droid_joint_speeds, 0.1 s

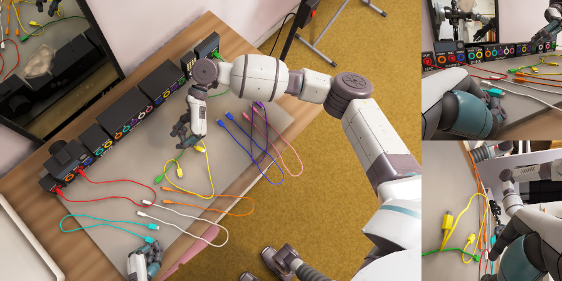R joints 77 41 -61 87 123 -78 -142, 689 -67 106, 27 72 -64, -93 37 3, 13, tips 22 35 153, 24 82 155, 9 54 92. L joints 2 14 19 126 65 -65 -14, 484 238 -6, 14 -57 -81, -94 18 -28, 0, tips 48 -79 126, 30 -53 80, 7 -50 80. Torso joints 482. Base. Camera 374 84 1095, 22 -22 -95, -70 -71 0

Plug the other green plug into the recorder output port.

[0.13, -0.57, -0.22, -0.37, -0.08, -0.52, -0.34, 0.90, 0.000, 0.000, 0.000, 0.000, 0.000, 0.000, 0.000, 0.000, 0.000, 0.00, 0.00, 0.00, 0.00, 0.00, 0.00, 0.00, 1.00, 0.000, 0.000, 0.000, 0.000, 0.000, 0.000, 0.000, 0.000, 0.000, 0.001, 0.000, 0.000, 0.00]
